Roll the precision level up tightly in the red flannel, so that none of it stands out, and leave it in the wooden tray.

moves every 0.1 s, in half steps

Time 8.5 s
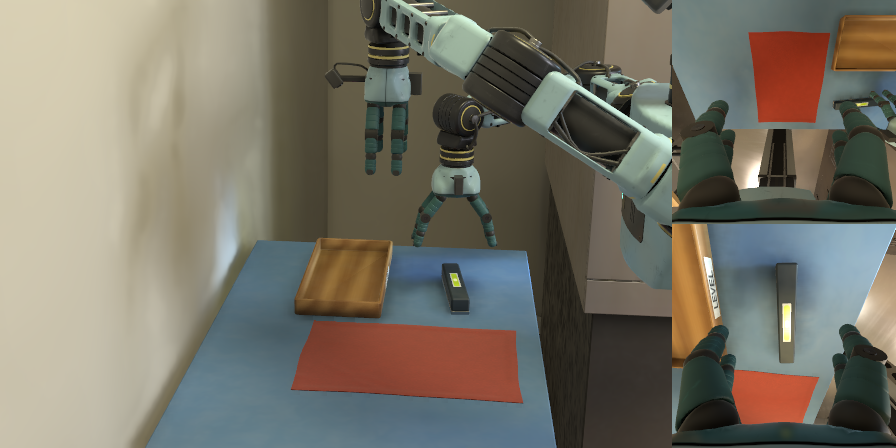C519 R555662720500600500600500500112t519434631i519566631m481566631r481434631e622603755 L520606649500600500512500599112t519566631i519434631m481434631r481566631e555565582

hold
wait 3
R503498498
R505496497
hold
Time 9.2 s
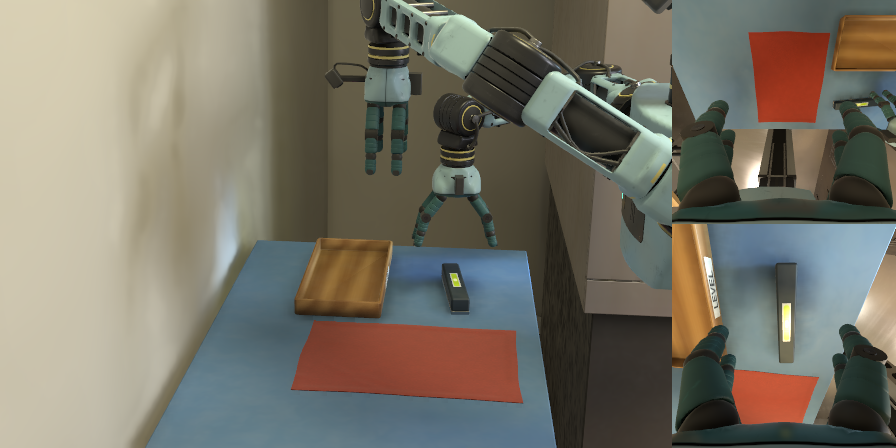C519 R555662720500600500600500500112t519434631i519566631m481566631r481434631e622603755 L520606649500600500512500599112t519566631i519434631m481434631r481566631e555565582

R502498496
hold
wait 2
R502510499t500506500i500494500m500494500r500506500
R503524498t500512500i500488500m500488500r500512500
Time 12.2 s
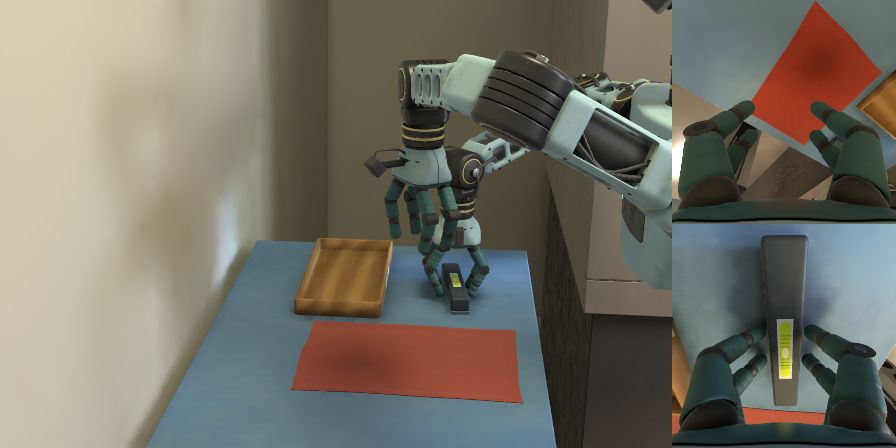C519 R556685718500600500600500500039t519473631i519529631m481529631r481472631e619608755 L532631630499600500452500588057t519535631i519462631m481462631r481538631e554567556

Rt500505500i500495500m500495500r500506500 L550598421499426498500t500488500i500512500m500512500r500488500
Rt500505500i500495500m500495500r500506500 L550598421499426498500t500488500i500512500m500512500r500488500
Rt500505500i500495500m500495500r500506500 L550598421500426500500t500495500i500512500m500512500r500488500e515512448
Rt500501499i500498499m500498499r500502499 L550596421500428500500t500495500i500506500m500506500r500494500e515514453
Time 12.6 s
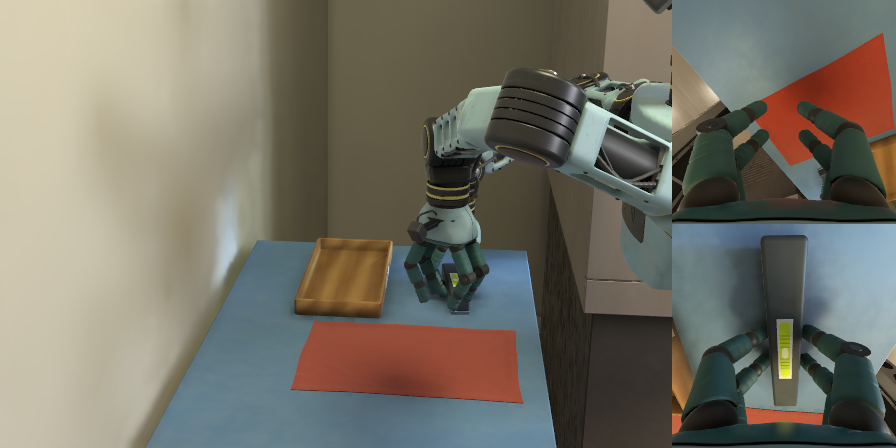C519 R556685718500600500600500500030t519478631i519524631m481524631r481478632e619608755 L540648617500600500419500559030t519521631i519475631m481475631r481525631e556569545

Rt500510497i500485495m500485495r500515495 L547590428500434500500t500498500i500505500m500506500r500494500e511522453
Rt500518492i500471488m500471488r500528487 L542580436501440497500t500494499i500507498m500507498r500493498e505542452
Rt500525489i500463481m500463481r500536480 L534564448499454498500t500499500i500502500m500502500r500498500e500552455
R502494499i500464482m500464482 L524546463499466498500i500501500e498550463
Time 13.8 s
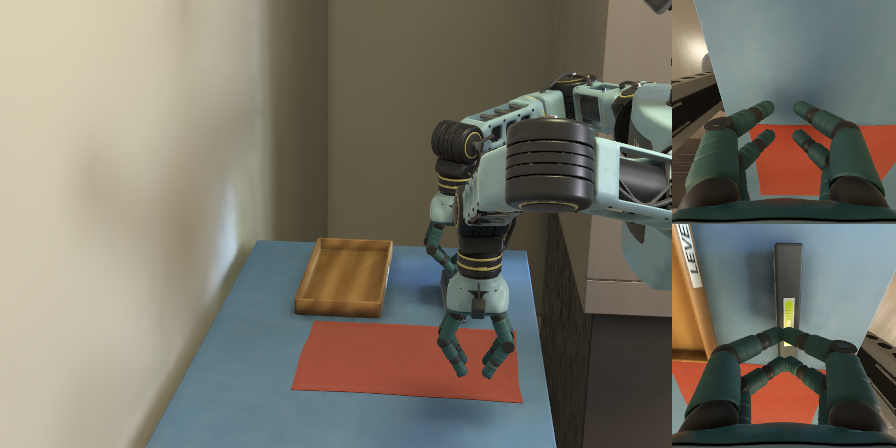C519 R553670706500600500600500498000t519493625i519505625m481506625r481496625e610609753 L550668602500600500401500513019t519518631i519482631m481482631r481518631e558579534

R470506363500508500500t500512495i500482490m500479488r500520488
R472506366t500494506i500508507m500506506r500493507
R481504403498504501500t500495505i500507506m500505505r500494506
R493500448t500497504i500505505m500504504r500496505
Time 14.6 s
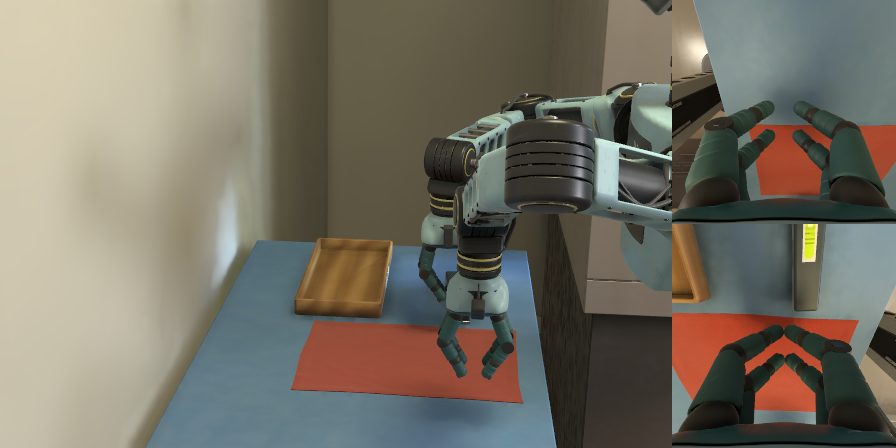C519 R547671680500600500600500493000t519493632i519508631m481509631r481494632e590615743 L550668602500600500401500513019t519518631i519482631m481482631r481518631e558579534

R507496519t500480500i500522500m500521500r500477500
R516496540500498500500t500473500i500532500m500531500r500467499
R527498568t500475500
R534502592500496500500r500484499
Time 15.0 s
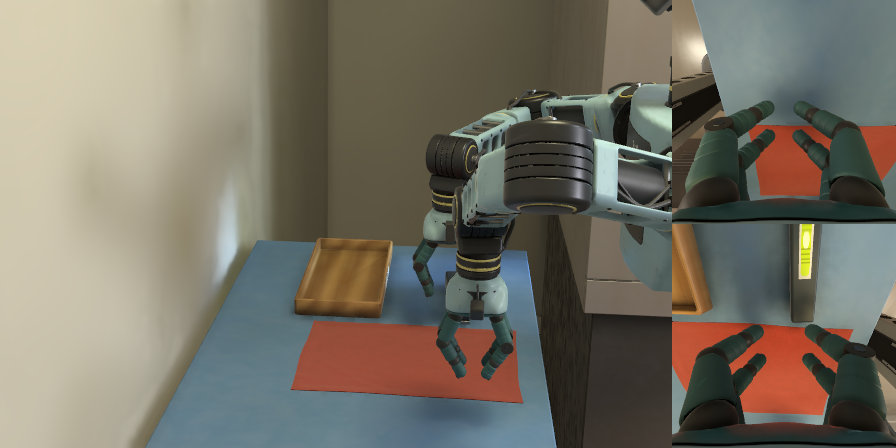C519 R549671685500600500600500494050t519467632i519533632m481533632r481467632e595614747 L550668602500600501401500513019t519518631i519482631m481482631r481518631e558579534

R537506604502496499500
R538508601502496499500
R531506582502496499500
R523504559
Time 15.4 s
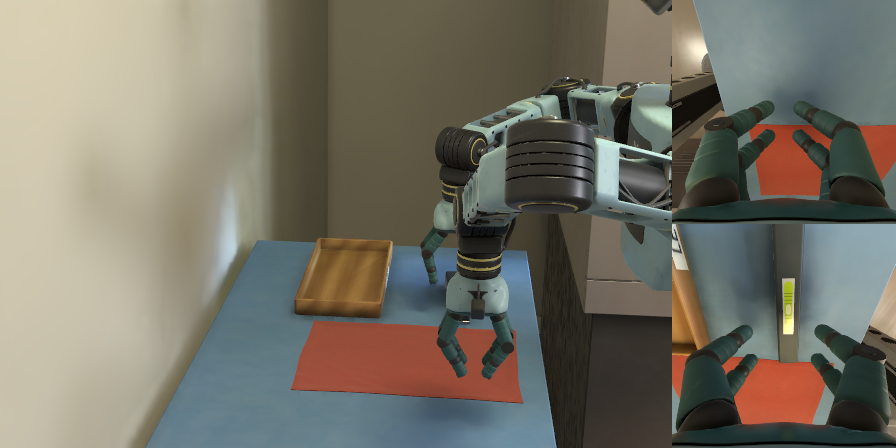C519 R555672702500600500600500496064t519460632i519540631m481540631r481461631e611609753 L550668602500600500401500513019t519518631i519482631m481482631r481518631e558579534

R513500532
R507500515
hold
hold
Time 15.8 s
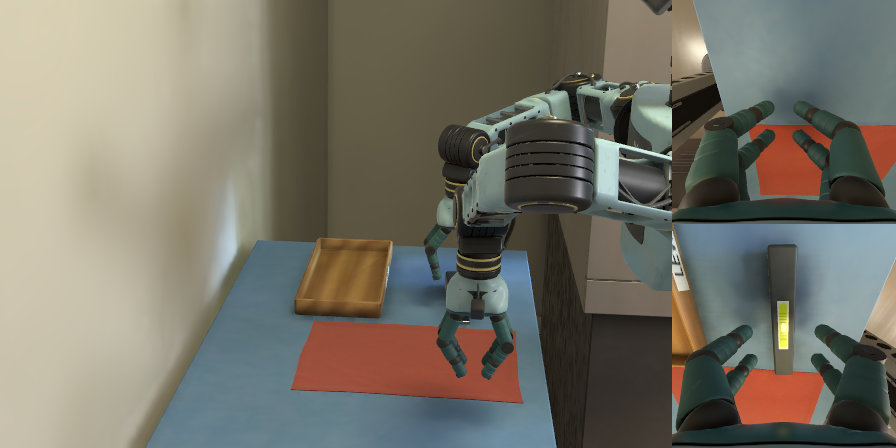C519 R556672706500600500600500497064t519460632i519540631m481540631r481460631e615608754 L550668602500600500401500513019t519518631i519482631m481482631r481518631e558579534

R502498499
Rt500502500i500498500m500498500r500502500
R501508502t500504500i500495500m500495500r500505500
R500524507
R500540512t500505500i500495500m500495500r500505500
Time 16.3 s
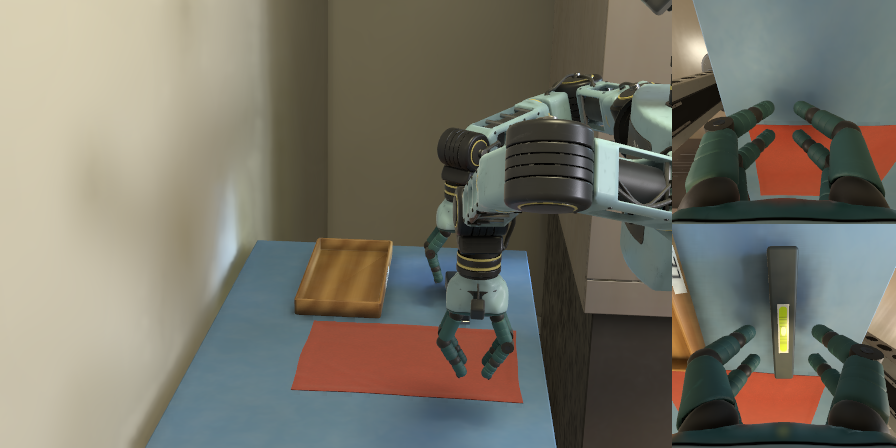C519 R556674707500600500600500497058t519463632i519537631m481537631r481464631e615608754 L550668602500600500401500513019t519518631i519482631m481482631r481518631e558579534

R499550513t500505500i500495500m500495500r500505500
R501550509t500505500i500495500m500495500r500505500
R500546504t500505500i500495500m500495500r500505500
R503532501t500505500i500495500m500495500r500505500
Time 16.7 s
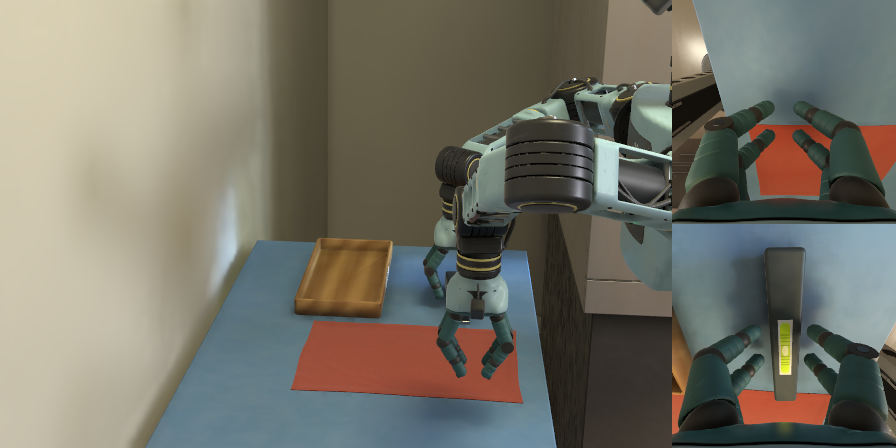C519 R555683709501600500600499497046t519469632i519531631m481531631r481469631e614610754 L550668602500600500401500513019t519518631i519482631m481482631r481518631e558579534

Rt500506500i500495500m500495500r500505500
Rt500506500i500495500m500494500r500505500
R502500499t500506500i500495500m500494500r500505500
Rt500506500i500494500m500494500r500505500
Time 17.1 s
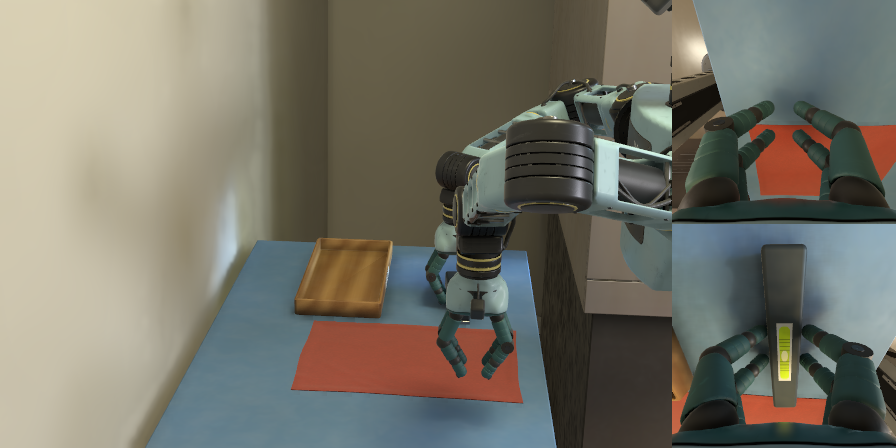C519 R556685709500600500600500497033t519476632i519526631m481525631r481475631e614611754 L550668602500600500401500513019t519518631i519482631m481482631r481518631e558579534

Rt500506500i500494500m500494500r500505500
Rt500502500i500494500m500499500r500505500
Ri500499500r500505500
Rt500509497i500488496m500488496r500510497
Rt500518493i500475490m500473490r500523491
Rt500526488i500463481m500462481r500535482
Ri500463480m500463480r500535481
R502484499
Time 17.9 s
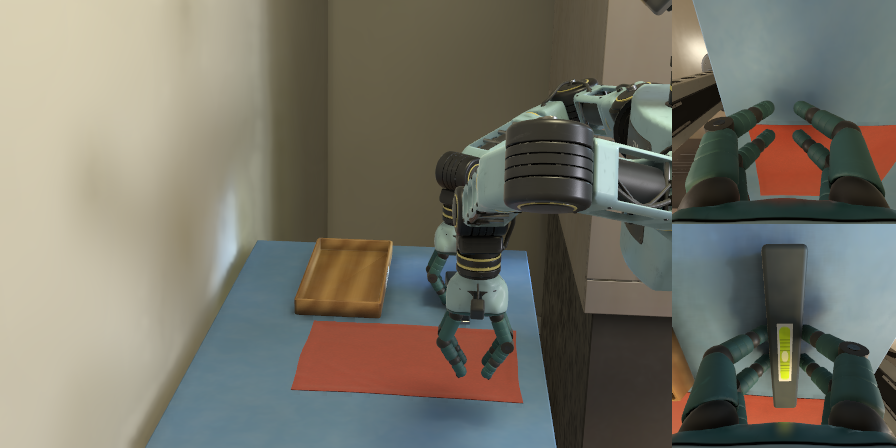C519 R556685709500600500600500497026t519480631i519522631m481522631r481480631e614611754 L550668602500600500401500513019t519518631i519482631m481482631r481518631e558579534

R502466499r500534482
R499438487
R495412470
R486420436500502500500
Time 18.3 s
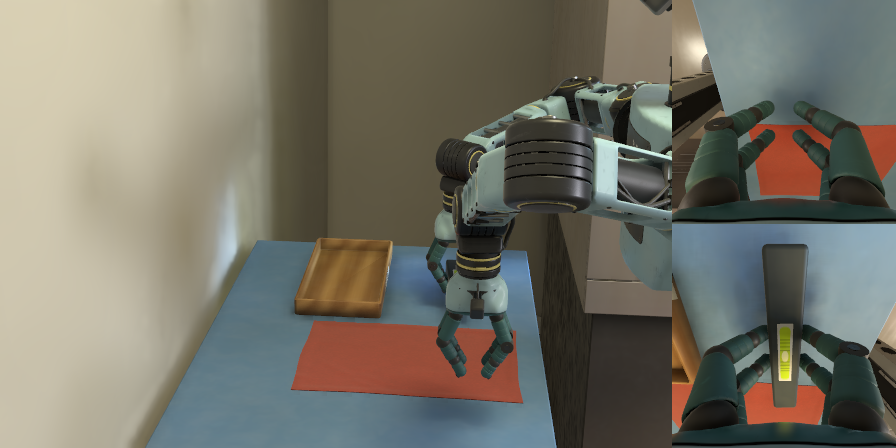C519 R555677707500600500600500497026t519480631i519522631m481522631r481480631e614609754 L550668602500600500401500513019t519518631i519482631m481482631r481518631e558579534

R476446402500504500500e418514478
R467474377500506500500e387528460
R464490364500506500500e378534445
R465496361500506500500e379538432
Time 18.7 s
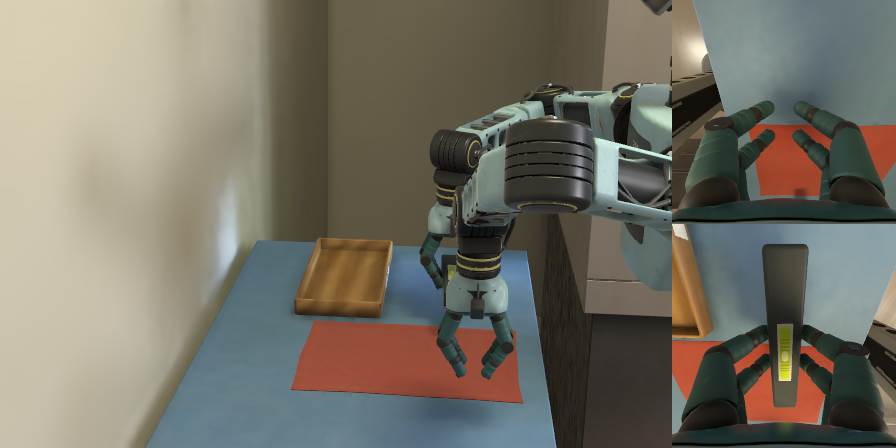C519 R551671692500600500600500494026t519480631i519522631m481522631r481480631e598613748 L550668602500600500401500513019t519518631i519482631m481482631r481518631e558579534

R466498360498506501500e383530420
R469500361498506501500
R467500362498506501500
R471506379498506501500
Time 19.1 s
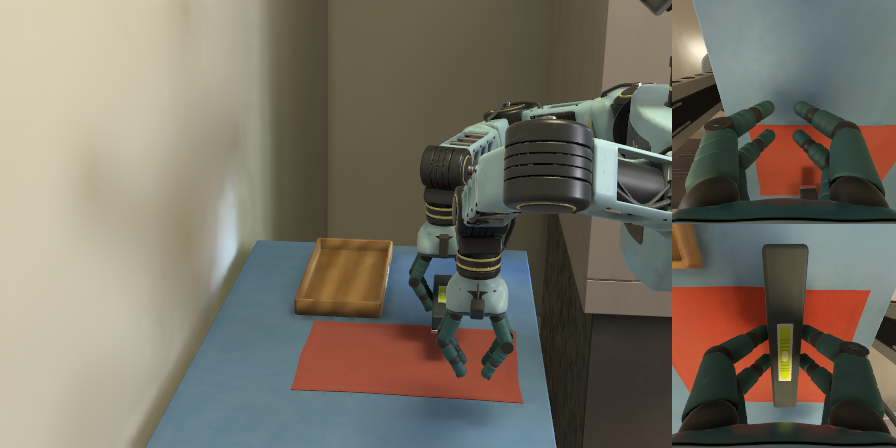C519 R544672666501600500599499490026t519480631i519522631m481522631r481480631e579618733 L550668602500600500401500513019t519518631i519482631m481482631r481518631e558579534

R476518399
R484534430499504503500
R492546458
R499550479
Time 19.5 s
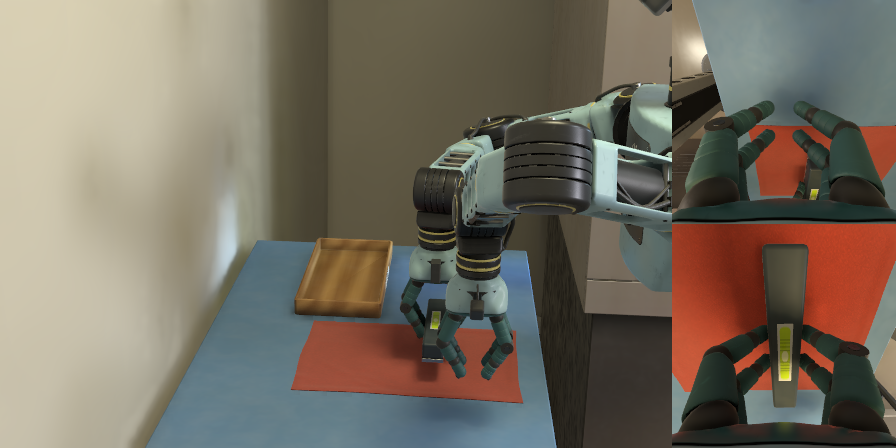C519 R541677652500600501599500487026t519480631i519522631m481522631r481480631e571622722 L550668602500600500401500513019t519518631i519482631m481482631r481518631e558579534

R500548493
R502536499
hold
hold
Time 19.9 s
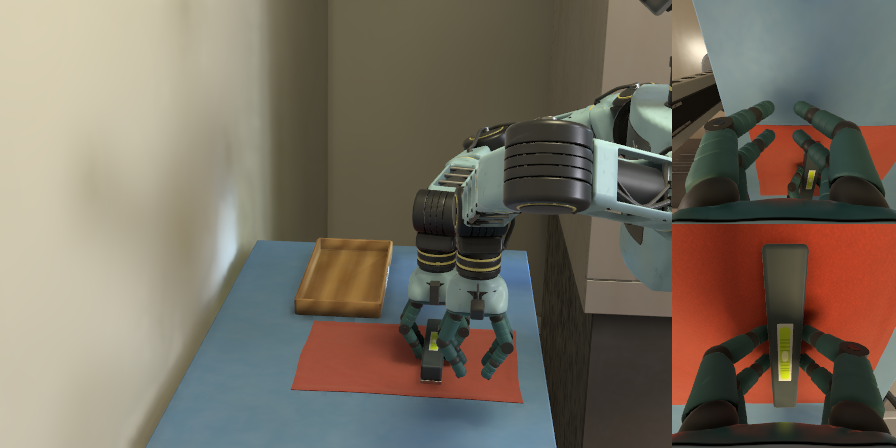C519 R540684651500600500599500487026t519480631i519522631m481522631r481480631e572625720 L550668602500600500401500513019t519518631i519482631m481482631r481518631e558579534

hold
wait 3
R501496502
R502496503
hold
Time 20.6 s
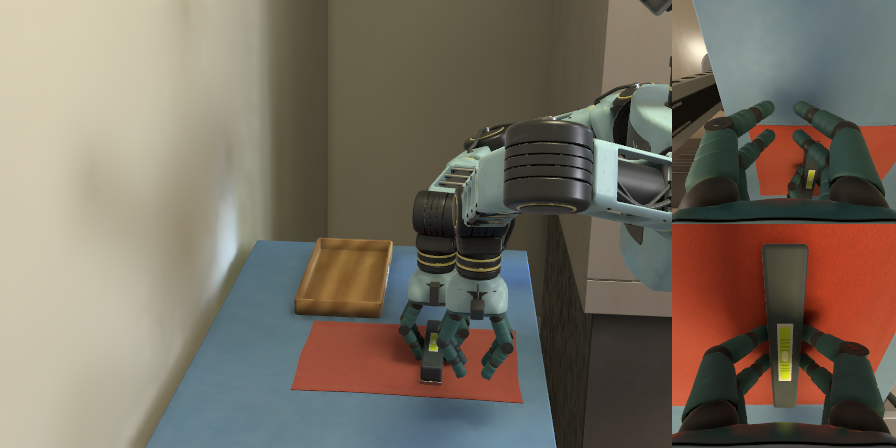C519 R540684651500600500599500487026t519480631i519522631m481522631r481480631e572625721 L550668602500600500401500513019t519518631i519482631m481482631r481518631e558579534

hold
hold
R503492501t500522491i500466483m500466483r500531484 L511504514
Rt500510497i500484495m500484495r500515495 L521508529
R503476501t500499500i500501500m500501500r500499500 L535516549
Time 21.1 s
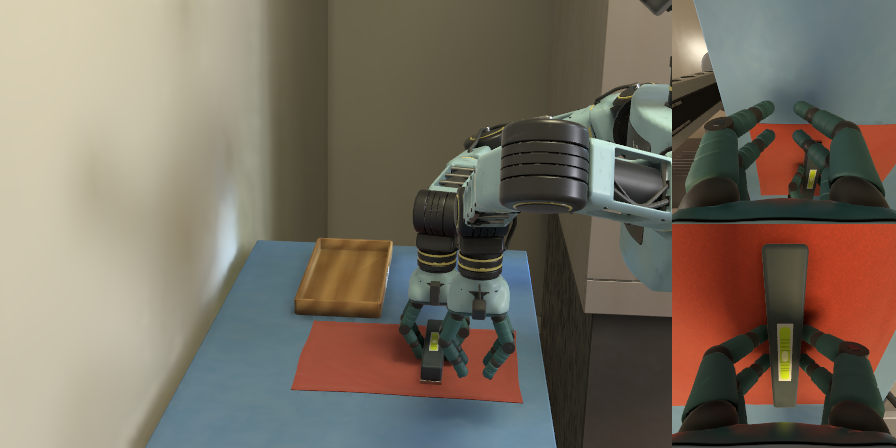C519 R540684651500600500599500487026t519480631i519522631m481522631r481479631e572625721 L551668604500600500401500513019t519518631i519482631m481482631r481518631e557579536

R507460503t500497500i500503500m500503500r500497500 L545520564
R530444517t500496500i500504500m500504500r500496500 L550524572
R558444536t500493500i500506500m500506500r500493500 L554526577500500500500
R595462561i500504500m500505500r500494500 L551532574
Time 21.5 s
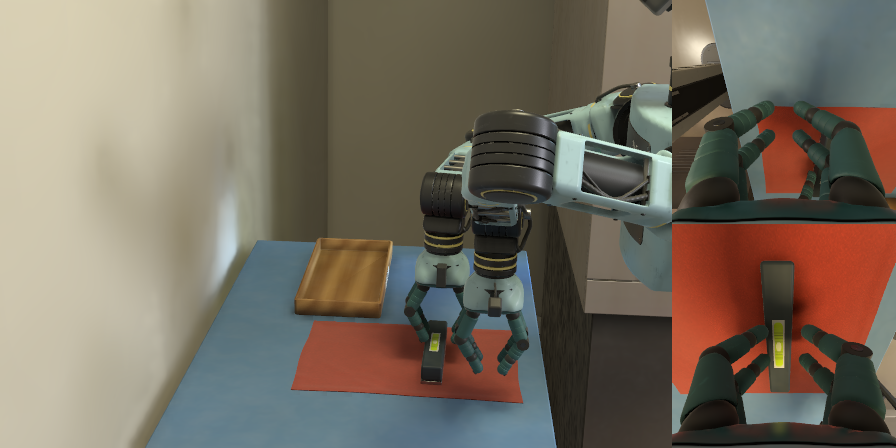C519 R544676654499600500599501487035t519475631i519527631m481526631r481475631e573622725 L558672615500600500401500513019t519518631i519482631m481482631r481518631e550580549

R621484580m500503500r500496500 L547536567e474520590
R630504583 L534540547
R621518575 L522538527
R589532551 L508528509
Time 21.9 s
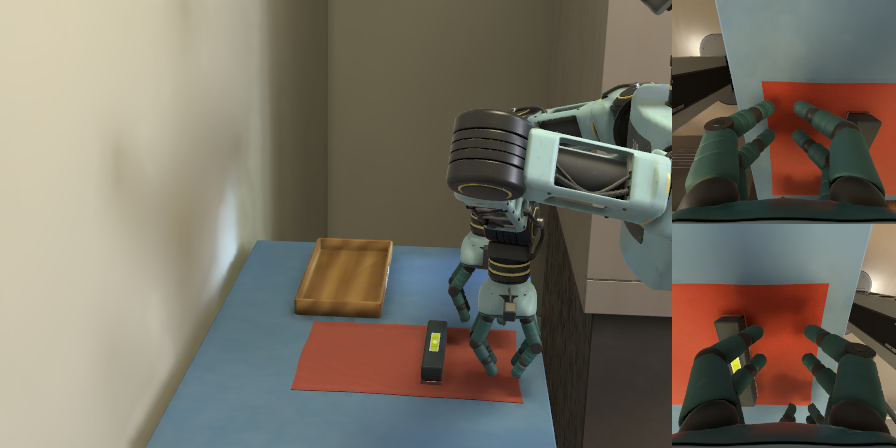C519 R561675665498600500599502487042t519471631i519529631m481529631r481471631e587620740 L564678624500600499401500513019t519518631i519482631m481482631r481518631e546584562

R550540527
R523532509
R509518504
hold
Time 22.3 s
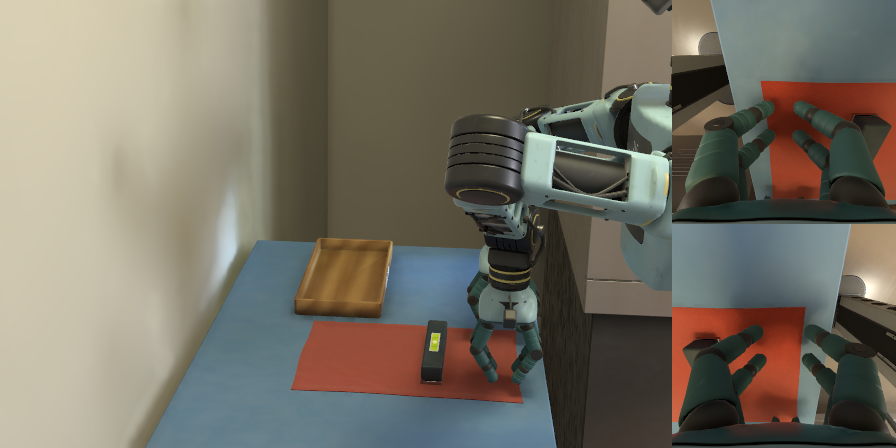C519 R570681671500600500599500487042t519471631i519529631m481529631r481471631e593621743 L564681625500600500401500513019t519518631i519482631m481482631r481518631e546585563

hold
hold
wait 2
R501500497
R500500496 L503498498
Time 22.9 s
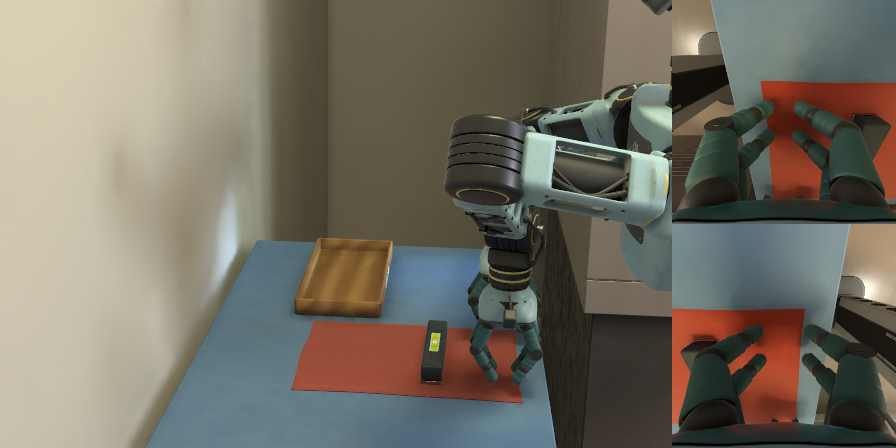C519 R570681671500600500599500487042t519471631i519529631m481529631r481471631e593622743 L564681625500600500401500513019t519518631i519482631m481482631r481518631e546585563

hold
hold
hold
R502510499t500505500i500494500m500494500r500505500 L502510499
R502520499 L501522497
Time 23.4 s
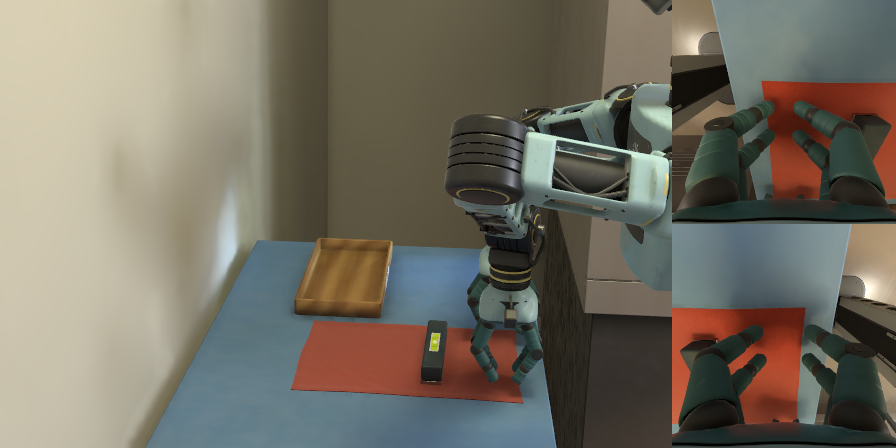C519 R570681670500600500599500487040t519472631i519528631m481528631r481472631e593622743 L564681625500600500401500513019t519518631i519482631m481482631r481518631e546585563

R502526499t500505500r500505500 L501528497
R502526499t500505500i500495500m500495500r500505500 L501526497
R502522499t500506498i500491497m500490497r500509497 L502524499
R502520499t500503500i500498500m500497500r500503500 L503520498
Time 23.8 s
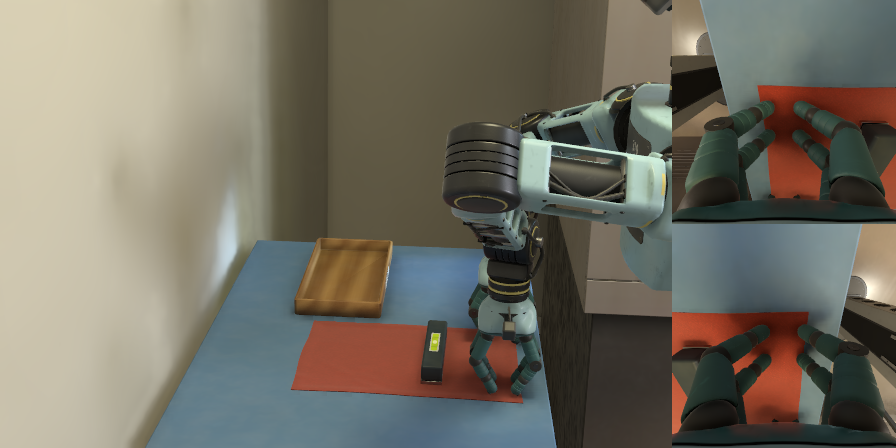C519 R570685671500600500599500487028t519478631i519522631m481522631r481477631e593624743 L564685624500600500401500513019t519518631i519482631m481482631r481518631e545588564

Rt500507498i500489497m500489497r500511497
Rt500507498i500489497m500490497r500510497 L502512499
Rr500510497 Lr500499500
Rt500502500i500496499m500496499r500505499 Li500498501
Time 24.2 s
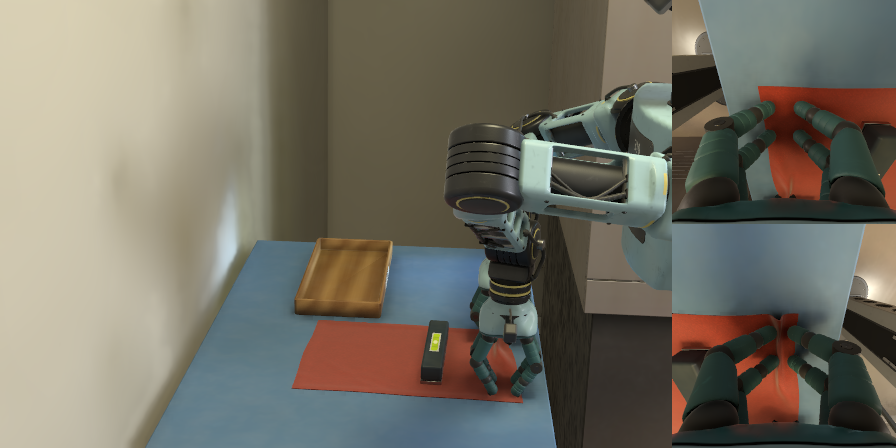C519 R570687670499600500599501487008t519486628i519510628m481510628r481487628e593624742 L564686624500600500401500513018t519518631i519483631m481483631r481519631e545588564

Rt500499502i500502502m500501502r500500501
R503506498t500498502i500504502m500504502r500498502 Lt500501500
R503506498t500501501i500499501m500499501r500503500 L502510499t500495500i500504500m500504500r500495500
R503504498t500506499i500492497m500492497r500510497 L502508499
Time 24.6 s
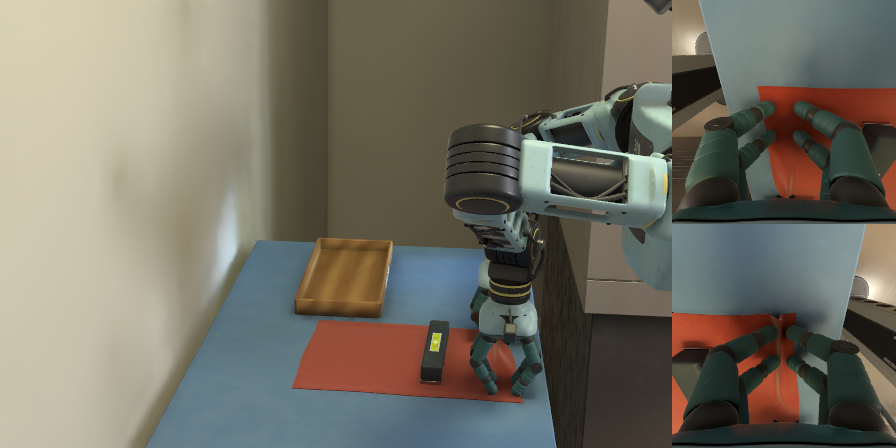C519 R570687670499600500599501487007t519486629i519510628m481510628r481488629e593624742 L564686624500600500401500513018t519517631i519483631m481483631r481518631e545588564

Rt500509497i500488495m500488495r500514494
R502502499t500508497i500488495m500488495r500514494 L502506499t500495500i500504500m500504500r500495500
Rt500507498i500490496m500489495 Lt500496500r500495500
Lt500496500i500503500m500503500
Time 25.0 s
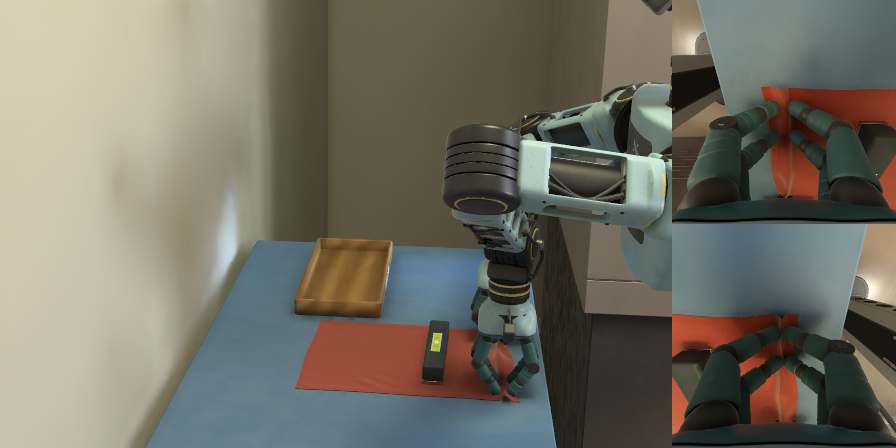C519 R569687670500600500599501487000t519490628i519505627m481507628r481492628e593624742 L564686625500600500401500513007t519511631i519488630m481488630r481513631e545588564

R504502500r500512495 Lt500496500i500503501m500503501r500495500
Ri500490495m500489495 Lt500496500i500503501m500503501
Rt500508497 Lt500496500i500504500m500504500r500499500
Ri500489495m500488495r500513495 Lt500495500i500505500m500505500r500500499
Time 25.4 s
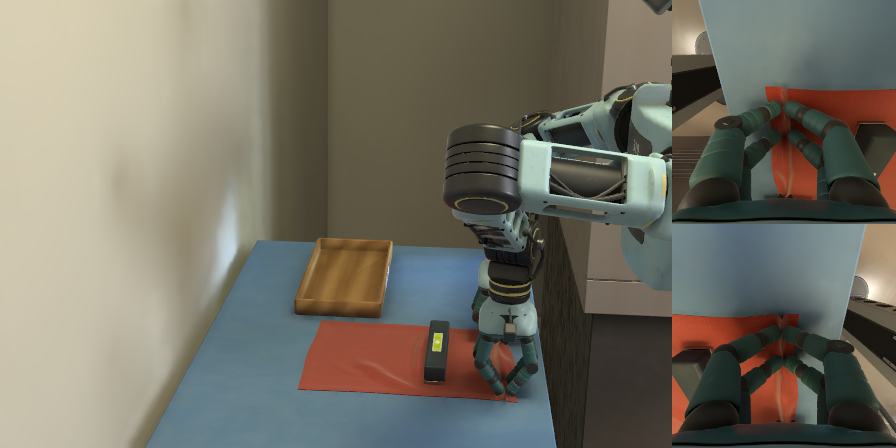C519 R570687670499600500599501487000t519490629i519506628m481507628r481492628e593624742 L564686625500600500401500513001t519508631i519491631m481489631r481512632e545588564

Lt500495500m500506500
Rr500513494 Lt500499500i500501500r500499500
R500494500 L499500498m500506499r500499500
R496478500m500487494 L494484499i500501499m500507499r500499500
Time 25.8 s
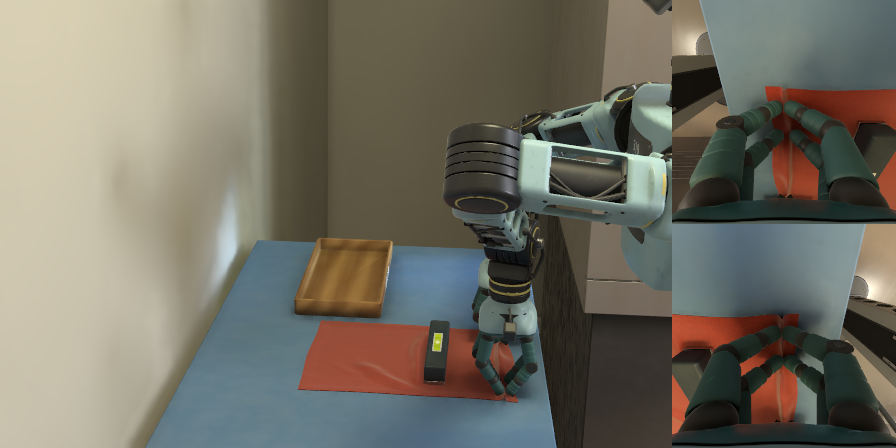C519 R570687670499600500599501487000t519490629i519506628m481507628r481492629e593624742 L564686625500600500401500513000t518507632i519491632m481492632r481514632e545588564

R479458501t500509497 L478464502t500493497i500509496m500508496r500492497
R460438504 L458440505t500488495i500516493m500513493r500485494
R433434507i500488495r500514494 L433434507t500484492i500522489m500517489r500480490
R411442509i500487494e465468489 L410442512m500517490
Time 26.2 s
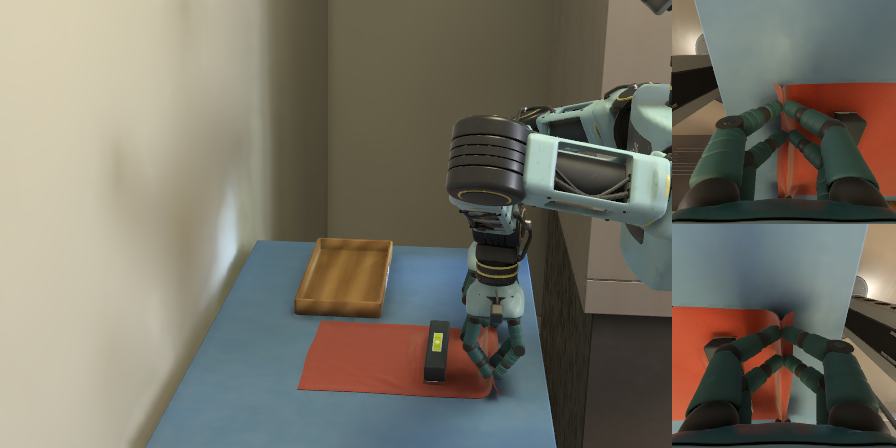C519 R564678671500600500599500487000t519491629i519506628m481506629r481492629e591620742 L558678625500600500401500513000t518506632i519491632m481497630r481512631e546584560

R397462513t500509496 L397462513e504492491
R391484514m500486493r500515493 L393486513e498506504
R400504514 L400504514
R415518511 L415518511
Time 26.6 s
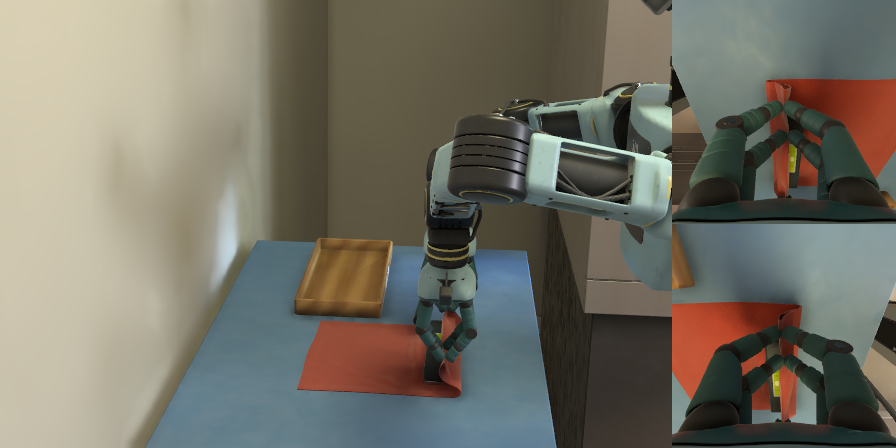C519 R546674674501600500599499487000t519491629i519506628m481507629r481493629e585617739 L540674628501600500401501513000t518506632i519491632m481497630r481512631e547584560

R433524509 L433524509
R448524507 L449526506
R464520504 L464520504
R481512503
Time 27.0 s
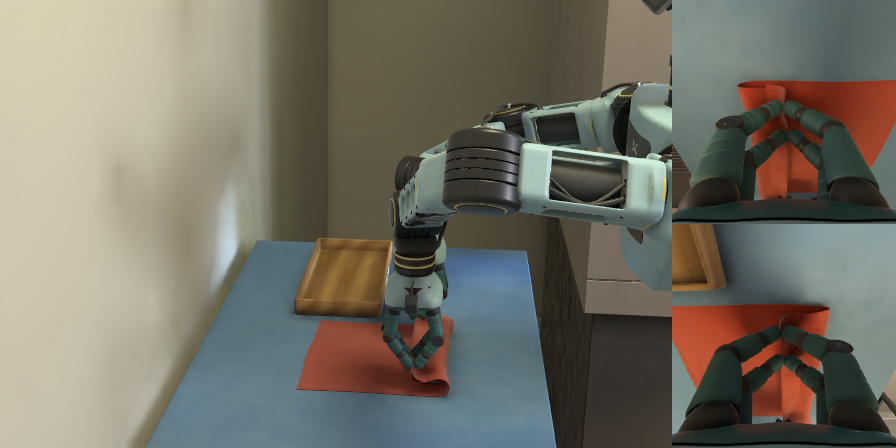C519 R535678675501600500599499487000t519491629i519506628m481507629r481493629e581619735 L530678629501600500401501513000t518506632i519491632m481497630r481512631e545589562

L493506500
hold
L502500499
hold
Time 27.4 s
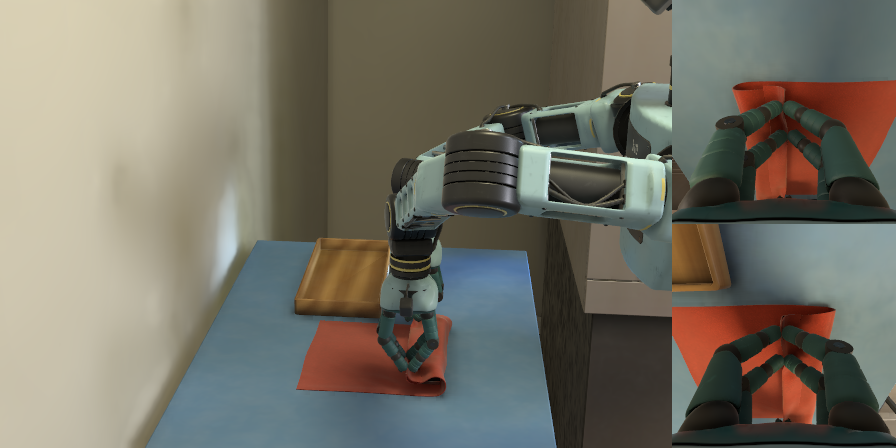C519 R534679675500600500599500487000t519491629i519506628m481507629r481493629e581619735 L529678629500600500401500513000t518506632i519491632m481497630r481512631e545589563

hold
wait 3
R497498499t500508497i500489495m500487494r500513494 L497498499t500487493i500520490m500515491r500483492
R493492500t500502499i500497499m500496498r500505498 L493494500t500496496i500510495m500504496r500491496
R489478497t500495501i500508502m500507501r500494501 L490480499t500507499i500497499m500491500r500501499
